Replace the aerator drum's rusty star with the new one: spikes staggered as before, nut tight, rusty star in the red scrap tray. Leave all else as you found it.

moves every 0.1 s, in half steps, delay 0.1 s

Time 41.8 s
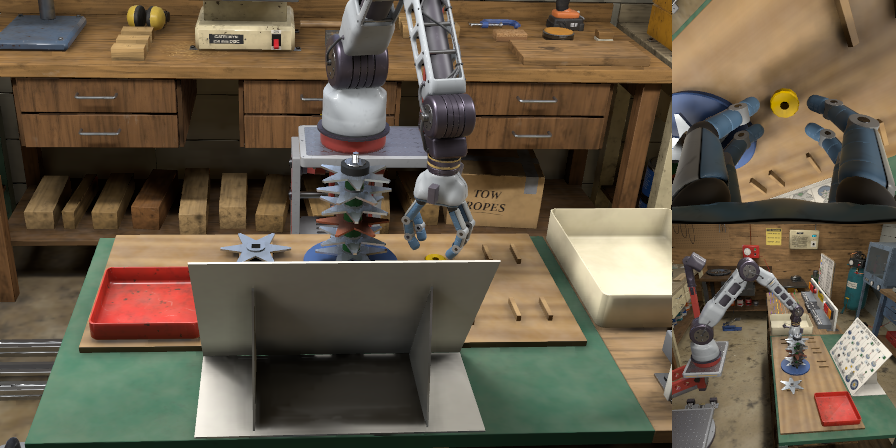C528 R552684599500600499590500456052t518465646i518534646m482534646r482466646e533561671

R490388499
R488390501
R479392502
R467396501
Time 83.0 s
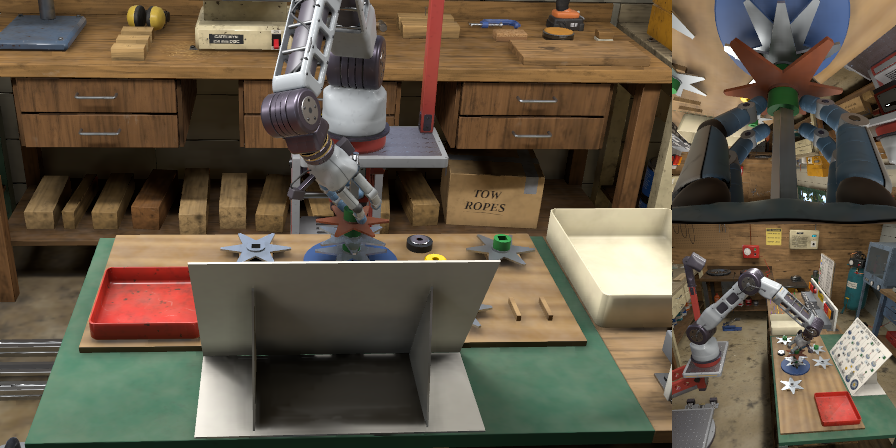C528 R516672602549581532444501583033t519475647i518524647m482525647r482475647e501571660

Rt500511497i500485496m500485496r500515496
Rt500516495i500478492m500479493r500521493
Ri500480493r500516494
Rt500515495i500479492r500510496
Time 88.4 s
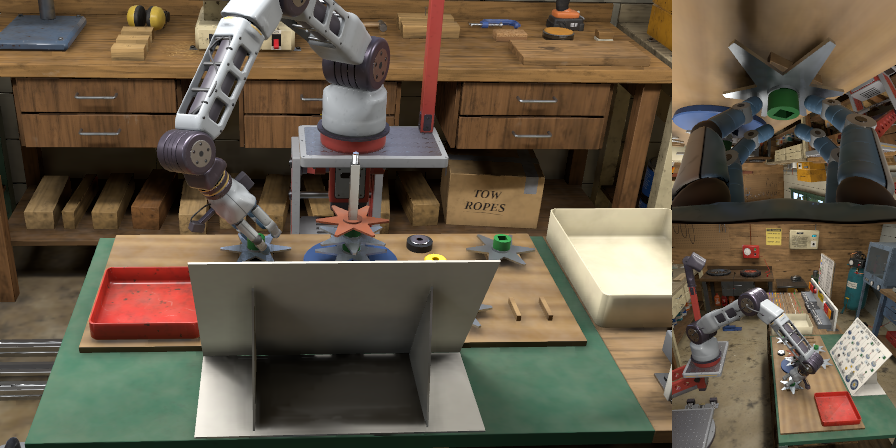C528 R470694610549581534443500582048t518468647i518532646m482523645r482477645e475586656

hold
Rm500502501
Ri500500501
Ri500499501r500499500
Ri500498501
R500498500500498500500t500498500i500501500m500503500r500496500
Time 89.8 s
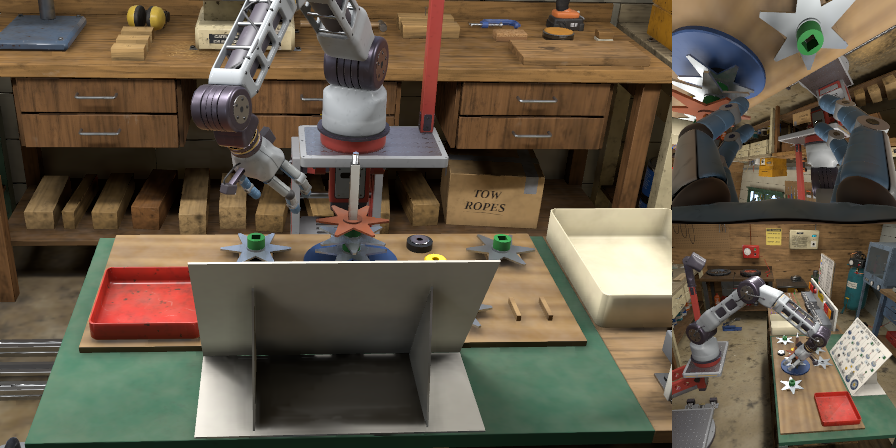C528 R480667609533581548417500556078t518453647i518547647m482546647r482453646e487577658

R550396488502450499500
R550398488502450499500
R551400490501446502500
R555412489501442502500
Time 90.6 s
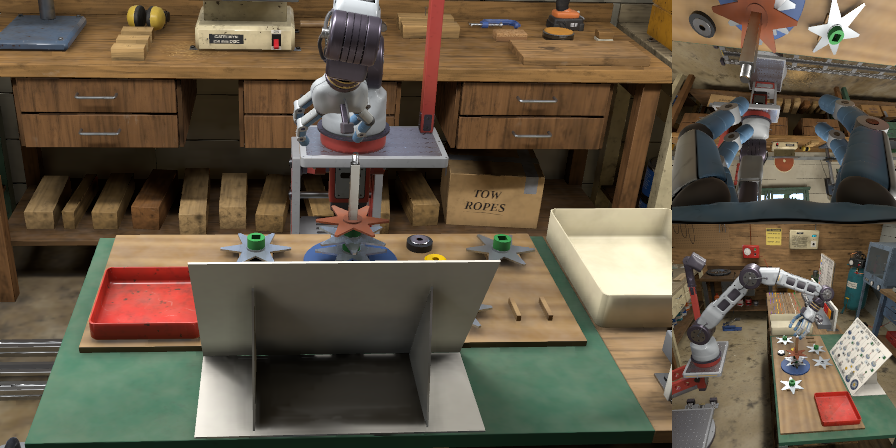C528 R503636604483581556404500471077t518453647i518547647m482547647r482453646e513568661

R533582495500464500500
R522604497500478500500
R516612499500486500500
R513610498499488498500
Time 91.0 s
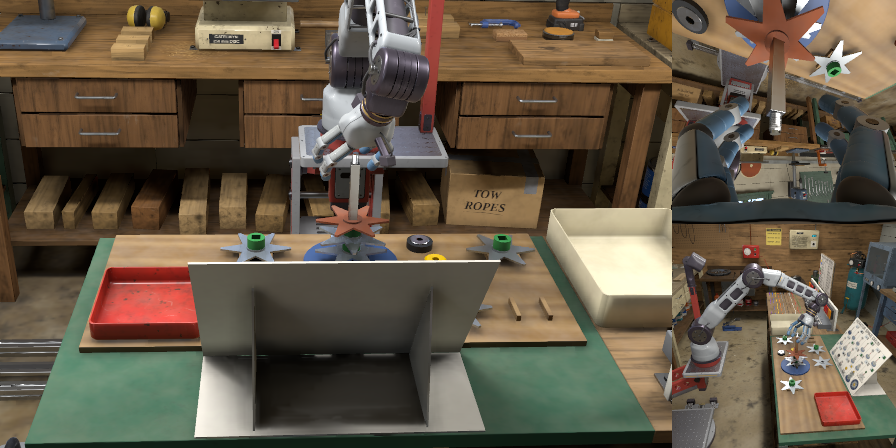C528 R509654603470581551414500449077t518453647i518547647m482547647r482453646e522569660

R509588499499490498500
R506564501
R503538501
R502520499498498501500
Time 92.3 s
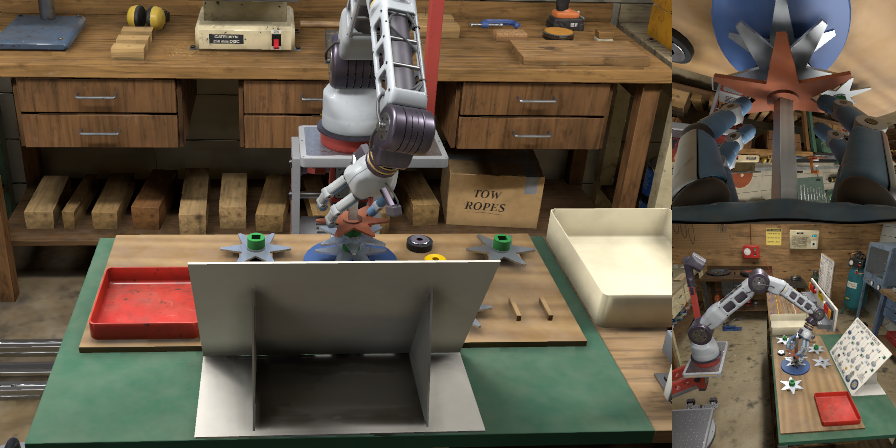C528 R511675603467581549417500444071t518457647i518544647m482544647r482456646e524576653

R500508500t500501500i500499500m500499500r500501500
R500504500i500499500
hold
Rt500502500i500498500m500498500r500502500
Rt500501500i500495500m500495500r500505500
hold
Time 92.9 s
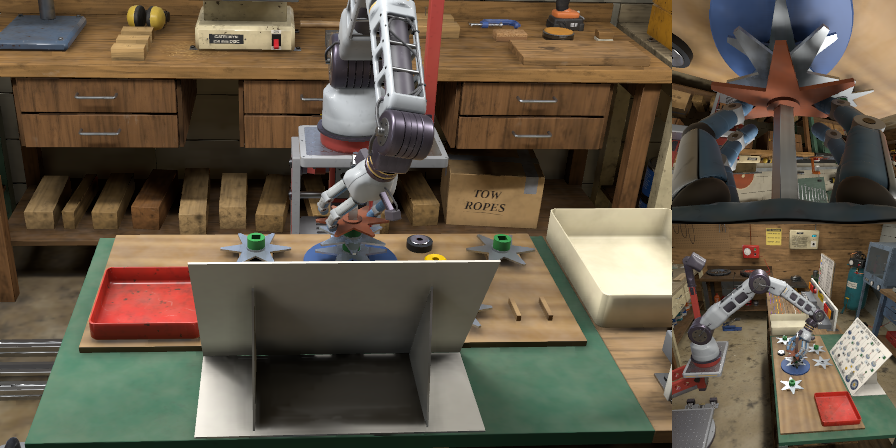C528 R511676603467581549416500445067t518458647i518542647m482542647r482459646e524577653

Ri500499500m500499500r500501500
Rt500507499i500492499m500493499r500507499
Rt500513498i500484497m500485497r500515497
Rt500516497i500479496m500480496r500519496
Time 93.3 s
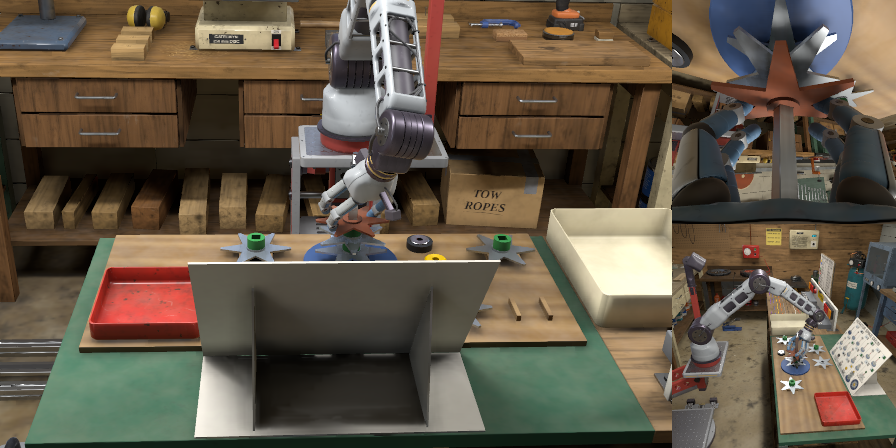C528 R511676603467581549416500445065t518459647i518540647m482537647r482463646e524577653

Rm500486497
R500500500t500518497i500476495m500488497r500512498
Rr500507499
Ri500476495m500496499
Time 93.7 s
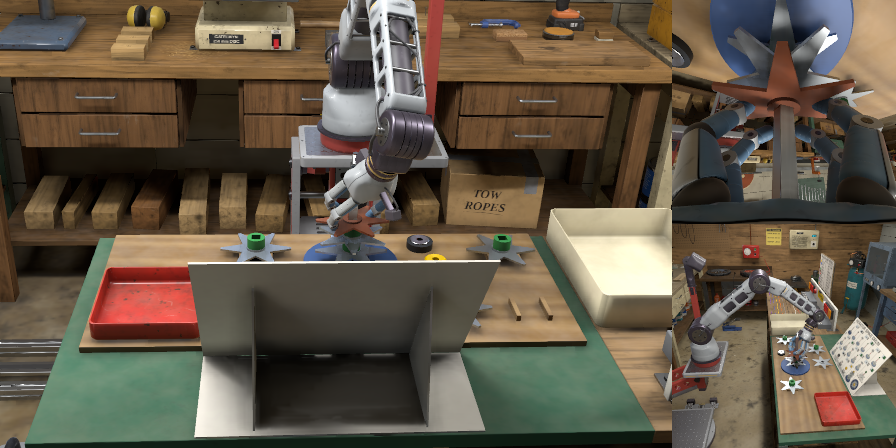C528 R511676603467581549416500445060t518462646i518538646m482519643r482482643e524577653

Rm500499500r500501500
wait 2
R500492500
R500482500
R500474500
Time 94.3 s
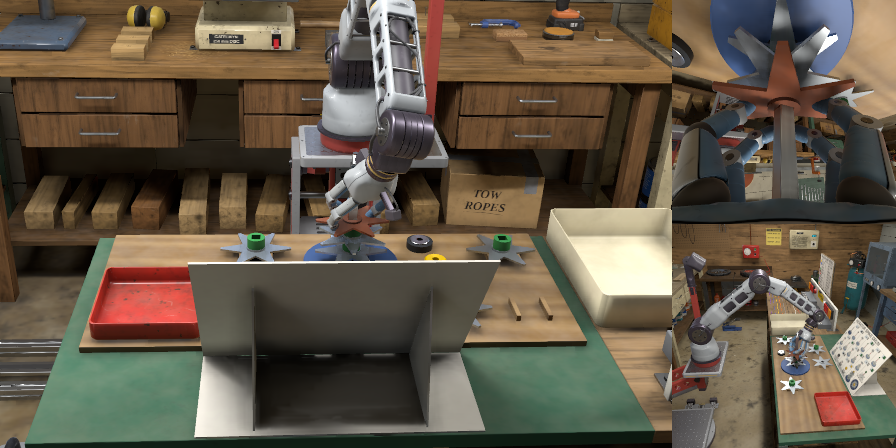C528 R511676603467581549416500445060t519462646i518538646m482515642r482486642e524577653

R500468500
R499454498
R499440498
R499422498
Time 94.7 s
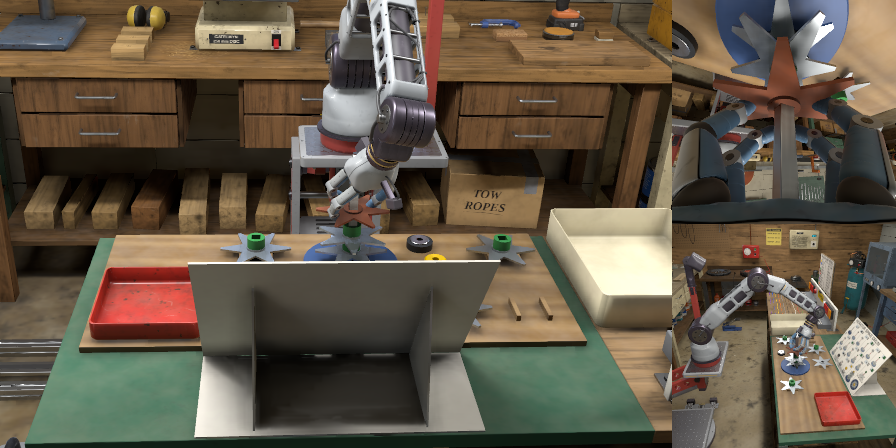C528 R511669603467581549416500445059t519462646i518538646m482515642r482486642e524574655

R500410500
R500402500
R499404498
R496406498
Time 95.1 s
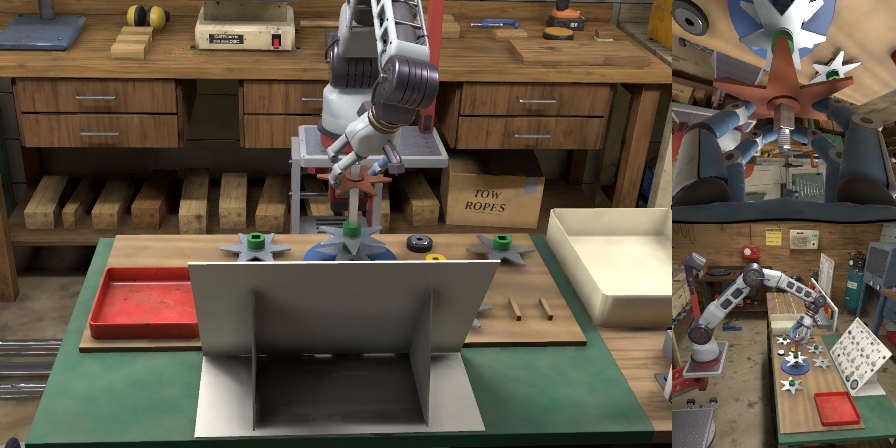C528 R511652603467581549416500445059t519462646i518538646m482515642r482486642e523569660

R488414493500498500500
R467442483500492500500
R443474473500484500500
R420502462501478502500
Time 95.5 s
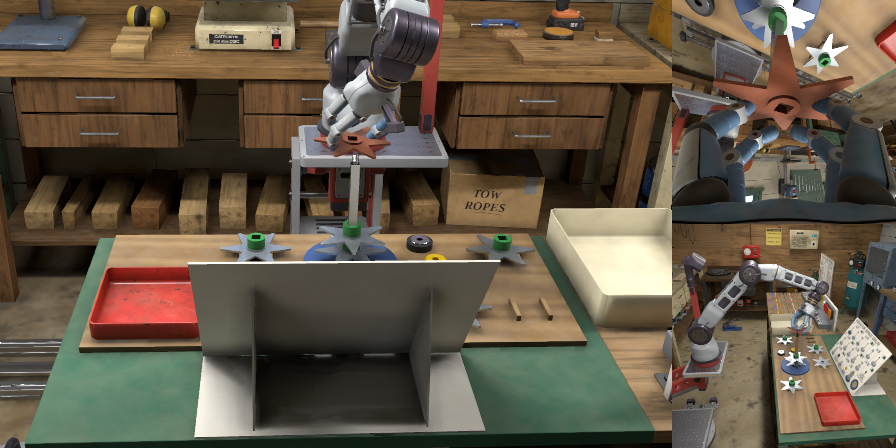C528 R508635601467581548418500443059t519462646i518538646m482515642r482486642e522566663

R407518454501474502500
R403538452500474500500
R405550455500476500500
R409560457498476501500
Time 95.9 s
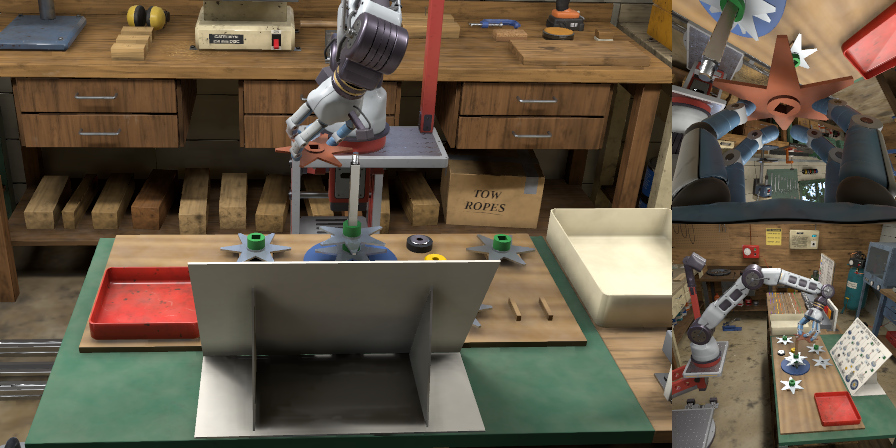C528 R490638592459581542428500430059t519462646i518538646m482515642r482486642e516570659

R412564458498476501500
R412562458498474501500
R411564456500474500500
R412564458498476501500
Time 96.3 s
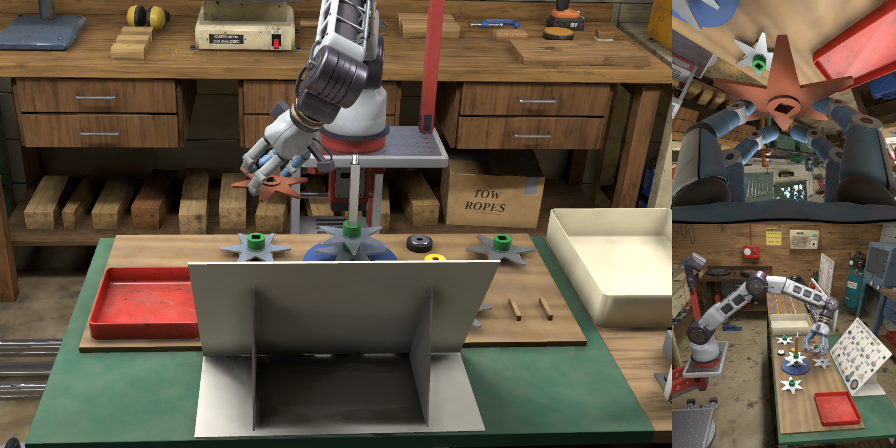C528 R471651583453581535441500419059t519462646i518538646m482515642r482486642e509577652

R412564458498476501500
R412564458497476499500
R412564458497476499500
R413564457498476501500
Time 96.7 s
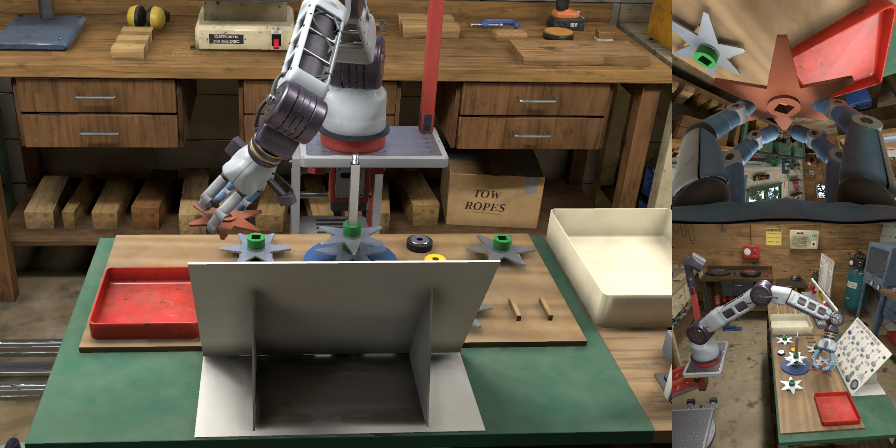C528 R453664574447581527455500411059t519462646i518538646m482515642r482486642e501586647

R413564457498476501500
R415562459498476501500
R420558462498478501500
R438550469497482499500
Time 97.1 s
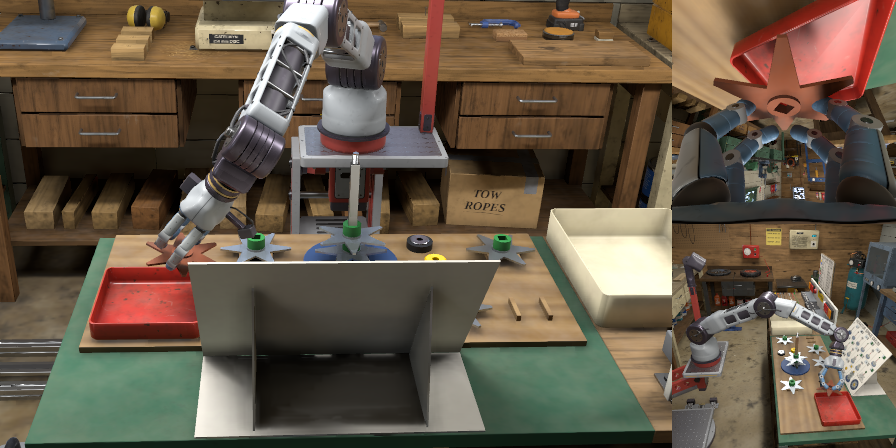C528 R434677566444581518470500405059t519462646i518538646m482515642r482486642e493598641

R457540478497486499500
R477526487
R488518493500496500500
R495508496
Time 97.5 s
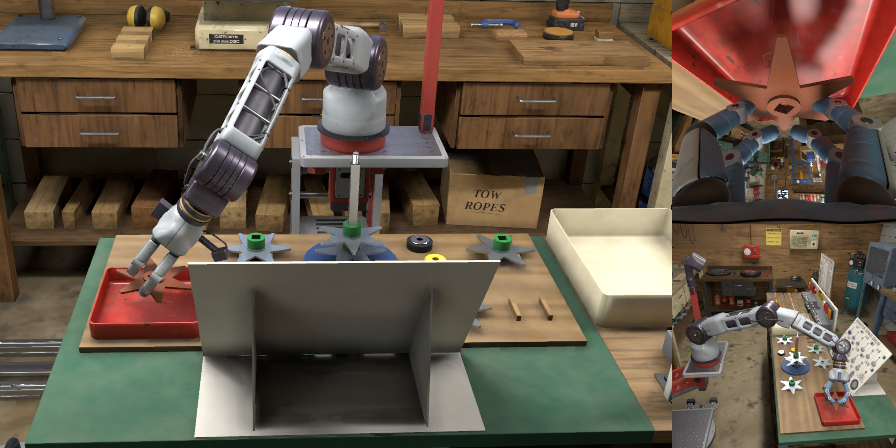C528 R424686561443581512479500402059t519462646i518538646m482515642r482486642e487607639

hold
hold
hold
hold
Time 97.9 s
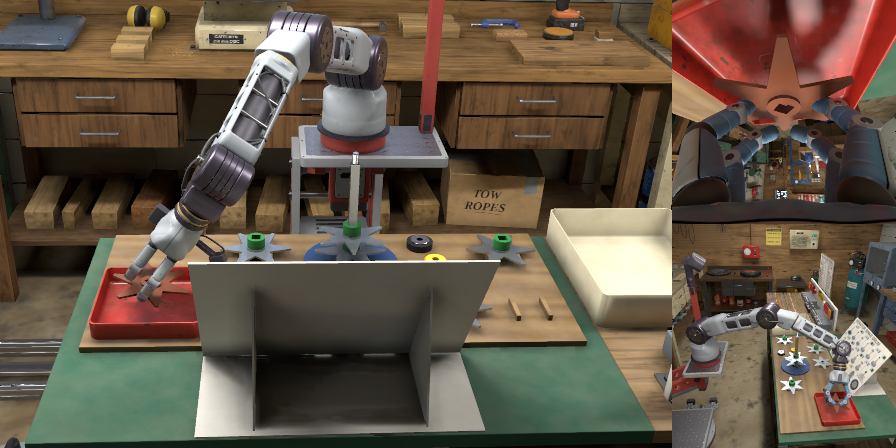C528 R424688560442581512480500402059t519462646i518538646m482515642r482486642e487608639

R499514496
R498530494
R498542494
R501536497
R502528499
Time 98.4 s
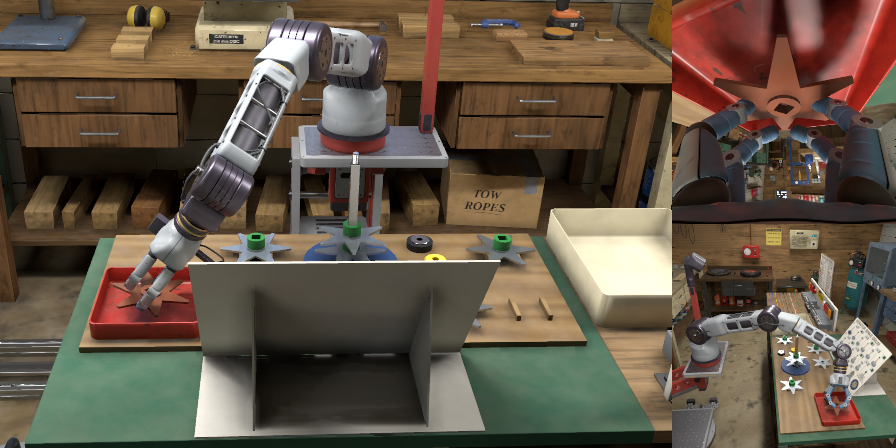C528 R423693559442581512480500402059t519462646i518538646m482515642r482486642e486612637

R500516500
hold
R500504500t500513498i501482497
Rt500504500i500494500
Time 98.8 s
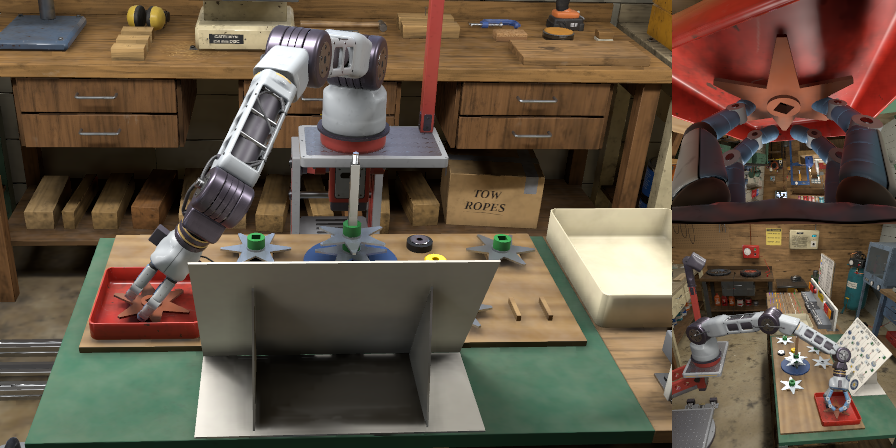C528 R424697559442581511480500402059t519462646i518538646m482515642r482486642e486614637

Rt500499500i500501500
Rm500501500r500499500
Ri500501500m500502500r500498500
Rt500499500i500501500
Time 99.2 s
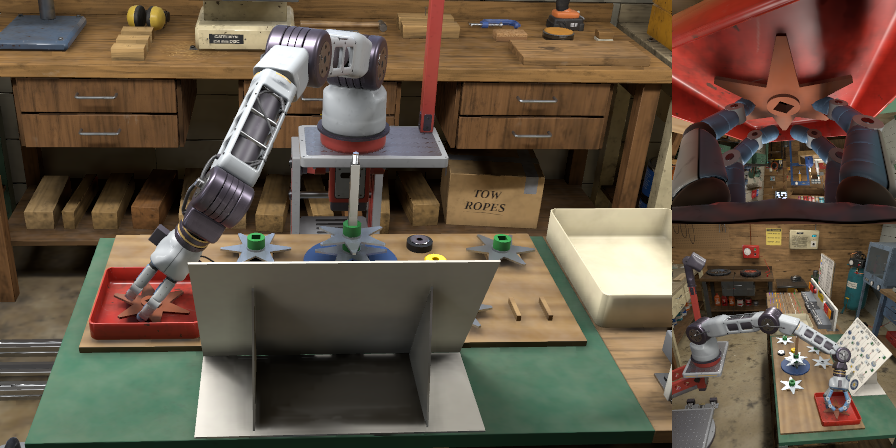C528 R424697559442581511480500402063t518460646i518539646m482515642r482486642e486614637

Rt500497500i500503500m500504500r500496500
Rt500493500i500508500m500511502r500489502
Rt500489500i500512500m500520503r500481503
Rt500489500i500512500m500522504r500478504
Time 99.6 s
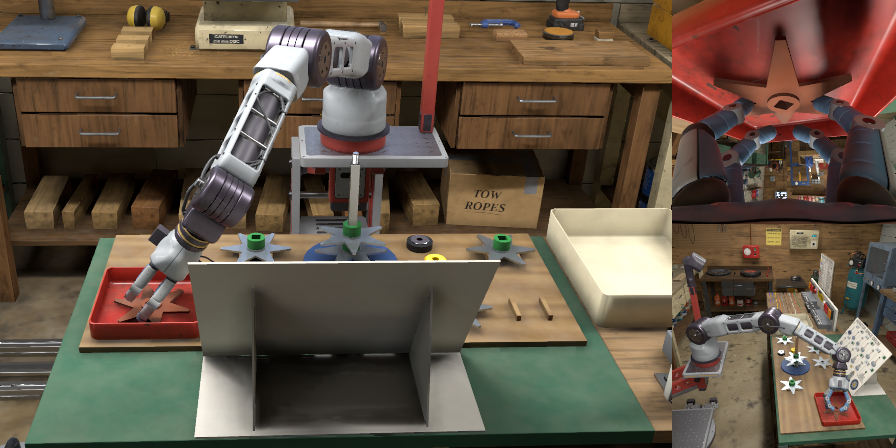C528 R424697559442581511480500402067t518458646i518541646m482520643r482481643e486614637

Rt500492500i500510500m500517502r500482502
Rt500499500m500510501r500489501
Rt500503500
Rt500507500i500497500r500497500
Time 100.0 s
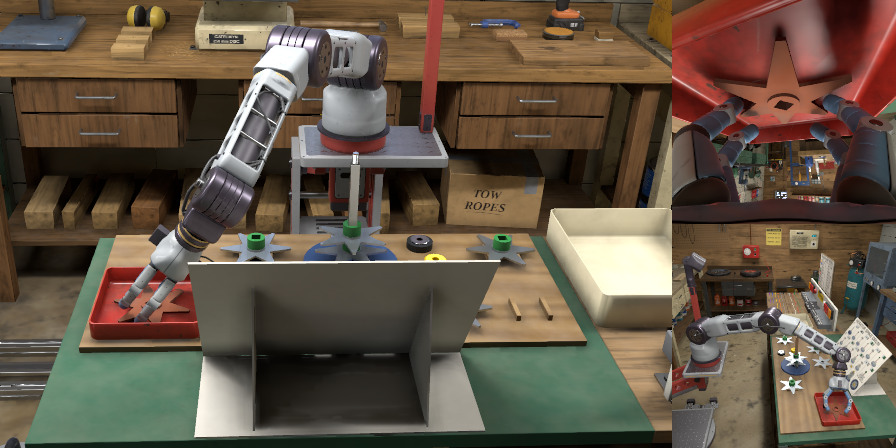C528 R424697559442581511480499402089t518447646i518553646m482542646r482458646e486614637

Rt500508500i500495500
Ri500494500m500501500
Ri500494500
R500500500t500499500i500497500m500504500r500497500
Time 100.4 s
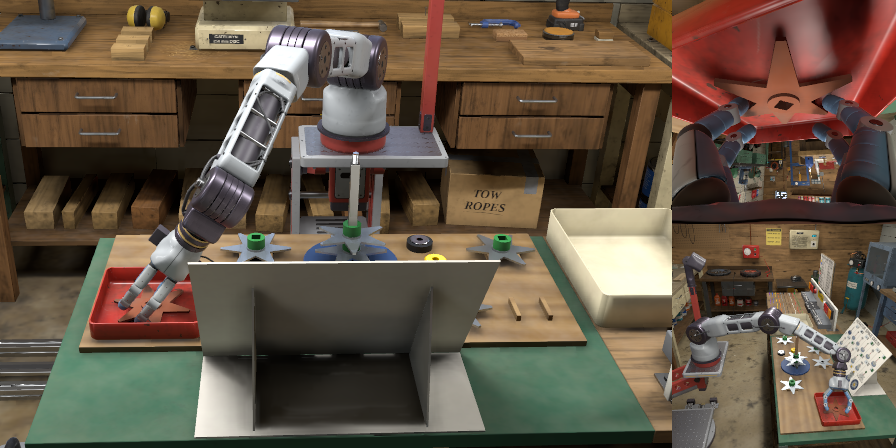C528 R424697559442581511480500402080t518454646i518550646m482543646r482456646e486614637

R501484502500502500500i500497500
R503464505496508498500
R518446519481528489500
R532442537468552481500i500500501
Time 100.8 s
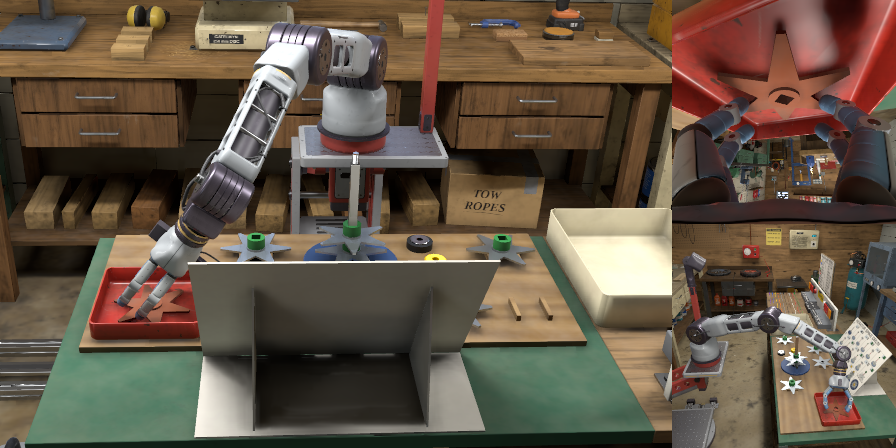C528 R424692560444582512476498403077t518453646i518546646m482546646r482454646e486609639

R542450552462572475500
R548470554461584471500
R551482558464592468500
R551490558469596468500
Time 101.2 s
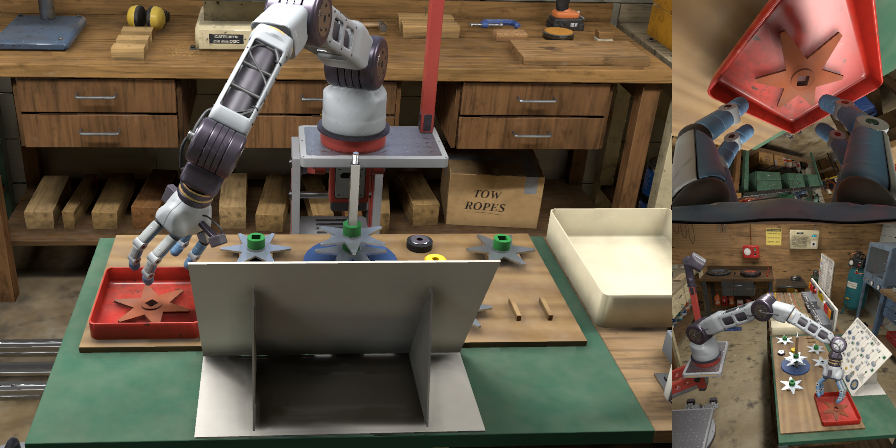C528 R432685568462592511436483425077t518453646i518547647m482547646r482454646e486595645

R551498558478596467500
R549498559485598467500
R549498559492598467500
R552498559498598465500
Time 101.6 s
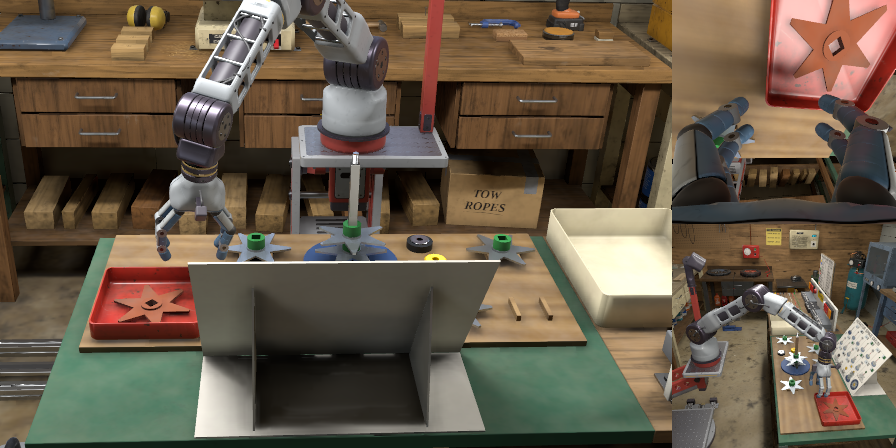C528 R444684580491599510401493485077t518453646i518547647m482547646r482454646e483584654

R552500559505598465500
R549500559513598465500
R551500558520596465500
R551500558527594465500
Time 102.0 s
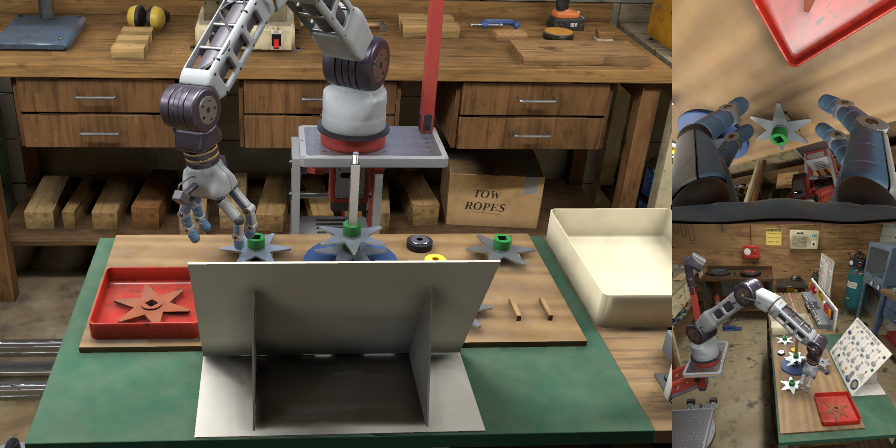C528 R456683594524597507421515559077t518453646i518547647m482547646r482454646e479576663

R551502558533590463500
R547506555536584464500
R537512545533566471500
R526516531527544479500
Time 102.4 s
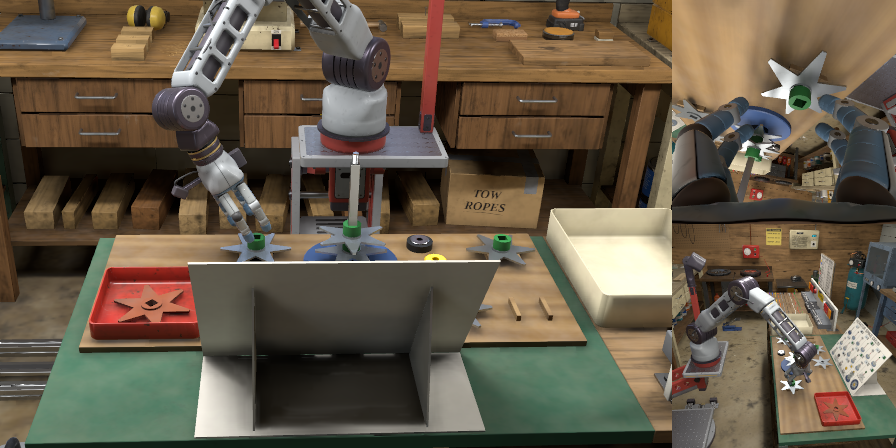C528 R466683604548588505468512594077t518453646i518547647m482547646r482454646e476574666

R514514517516526487500
R508508509507512493500
R505504504502506496500
R501502502502502499500
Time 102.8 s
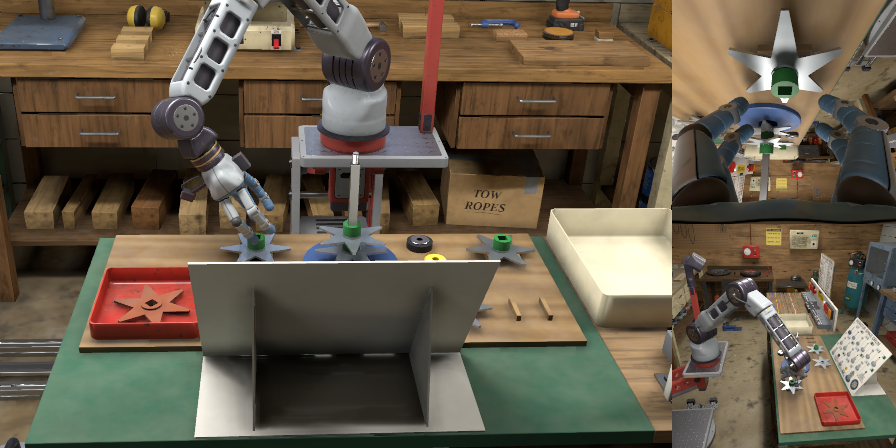C528 R470686609558581504491501600077t518453646i518547647m482547646r482454646e473575667

hold
R500500500
hold
hold
R500514500t500503500i500497499m500497500r500502500
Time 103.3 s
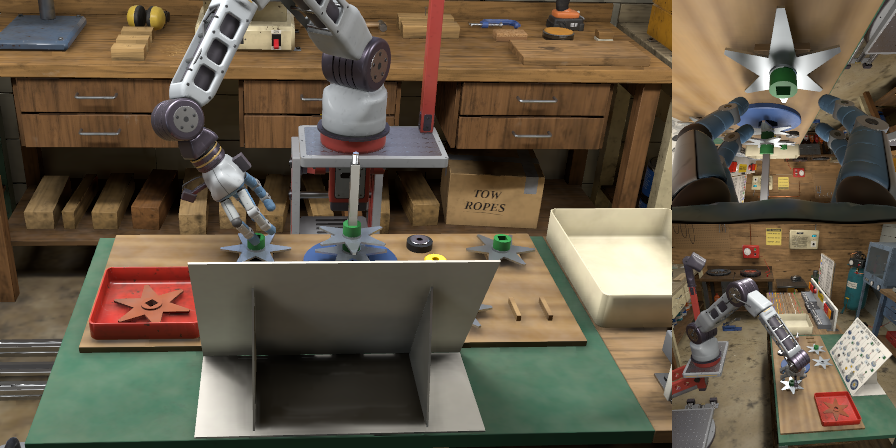C528 R470686609558581504492500600077t518453646i518547647m482547646r482454646e473575667

R500528500t500506500i500493499m500492500r500508500
R502540499t500501500i500500499m500498500r500502500
R503542501t500500501i500500501
R501536502t500499500i500501500m500502500
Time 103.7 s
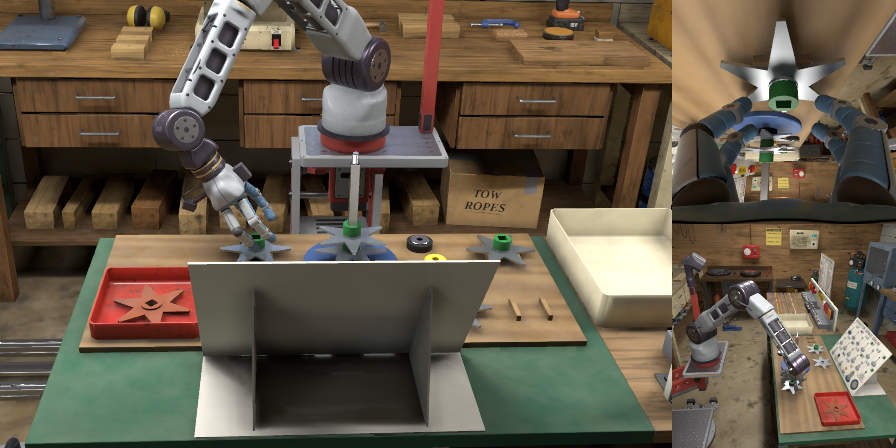C528 R470692609559581504492500600070t518456646i518543646m482542646r482458646e472577665

R500526500
R499516498
R500510500
hold
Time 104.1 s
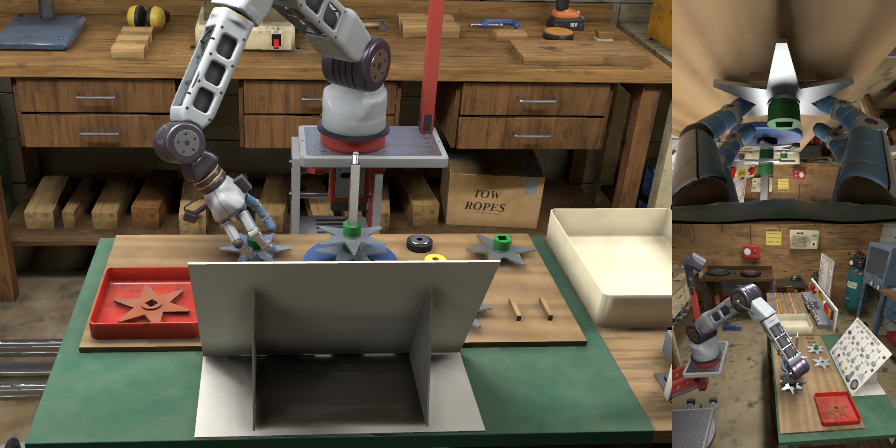C528 R470697609559581504492500600071t518456646i518543646m482544646r482456646e471580663

hold
R500500500
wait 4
R500502500502500499500
Rt500502500i500498500m500498500r500502500
R501502497t500505500i500495500m500495500r500505500
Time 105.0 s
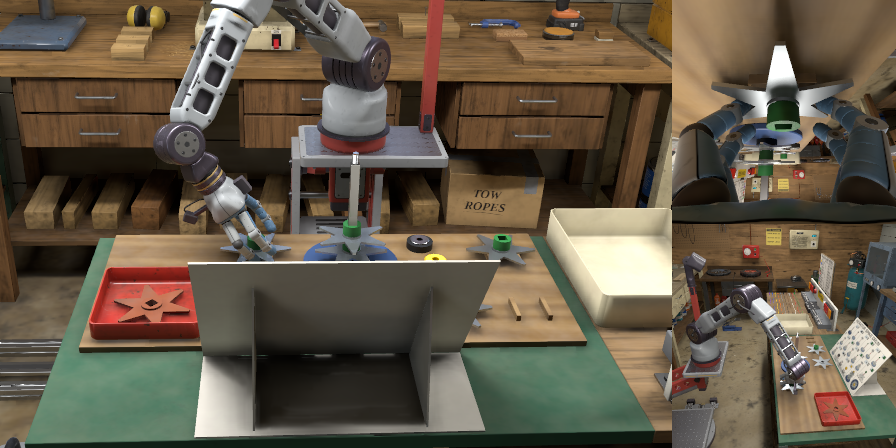C528 R470697609559581505492500600071t518456646i518543646m482544646r482456646e471581663

Rt500505500
Rt500505500i500495500m500495500r500505500
Rt500502500
Rt500507499i500488499m500490499r500510499
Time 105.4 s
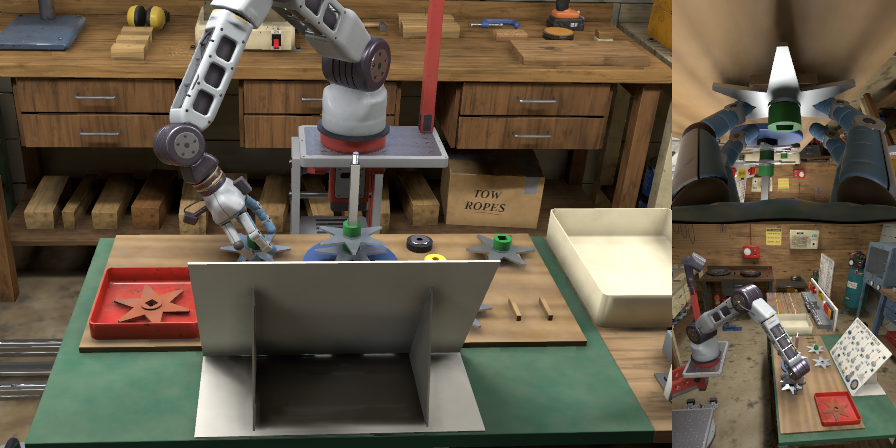C528 R471698609559581505492500600064t518460646i518541646m482539646r482461646e470581662

Rt500513498i500480497m500483497r500517497
Rt500515498i500478497m500482497r500518497
Rt500518497i500475495m500484496r500516496
Rt500518497m500490498r500510498
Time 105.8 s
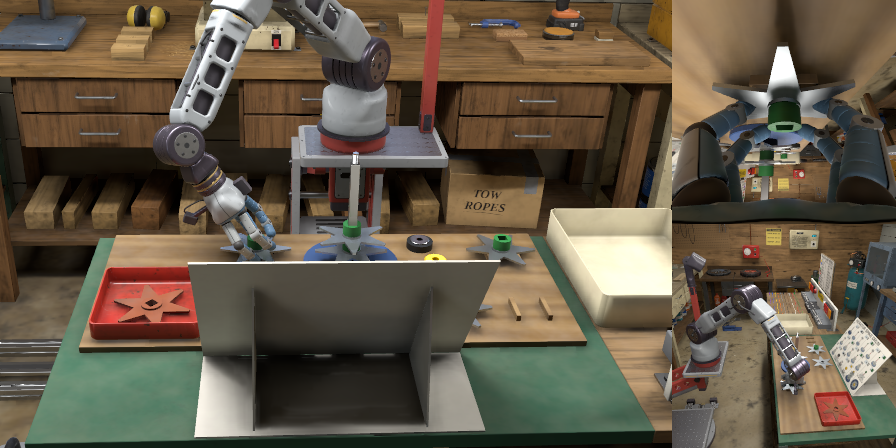C528 R471698609559581505492500600060t518462646i518538646m482522644r482478644e470581662

Rm500495499r500505499
hold
hold
R500492500
R500482500
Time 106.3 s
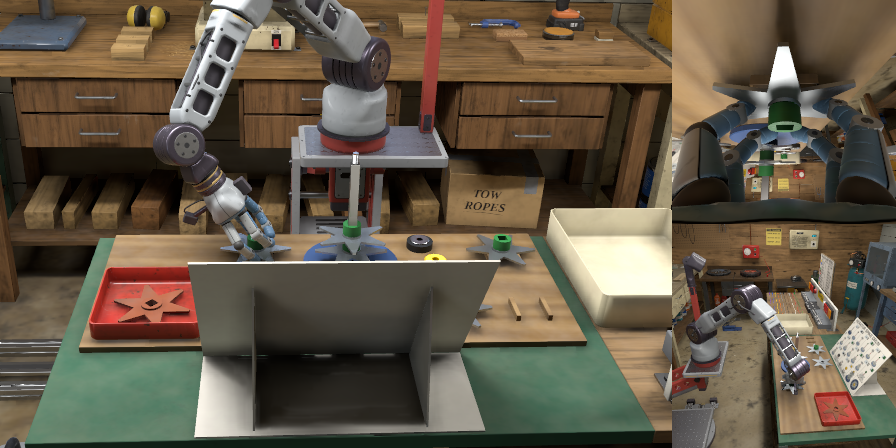C528 R471697608559581505492500600060t518462646i518538646m482515642r482485642e470581662

R500472500
R498468501
R498456501
R500442500
